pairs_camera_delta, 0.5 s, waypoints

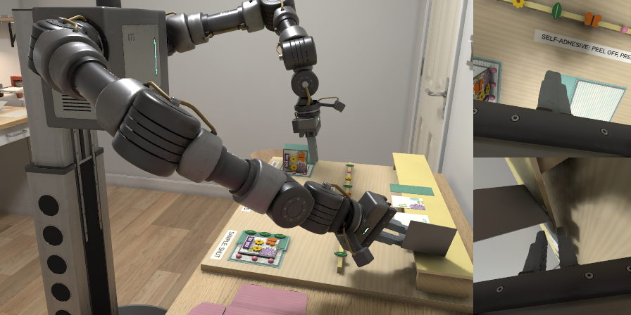R 319 151 838, 87 31 38, -45 80 39, 16. L 215 0 1204, 17 95 25, -28 29 -92, 0. Base. Camera 474, 0 -95 -30

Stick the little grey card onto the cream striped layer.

R: position x=+0 y=-5 z=-3 rotation rx=-0.6 ry=-0.4 rz=-0.1 grip=-16 | L: position x=+0 y=-1 z=+1 rotation rx=+0.2 ry=+0.0 rz=+0.0 | base forward=+0 left=+0 turn_left=+0.1
